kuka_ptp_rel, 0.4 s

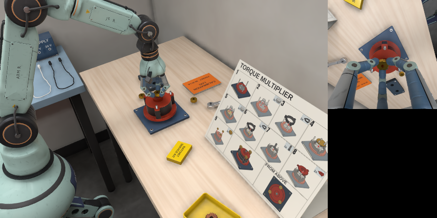R joints 3 10 104 1 55 -121, 438 -22 134, 1 1 -100, -46 89 0, 20, tips 0 -17 146, 16 10 146, -16 10 146. Torso joints 228. Base. Camera 122 -908 791, 27 74 -62, 89 -44 -14

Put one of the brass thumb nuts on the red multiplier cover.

PTP_REL {A1 2.02, A2 -1.10, A3 4.62, A4 0.14, A5 -3.81, A6 -9.63}
GRIP(5.5)
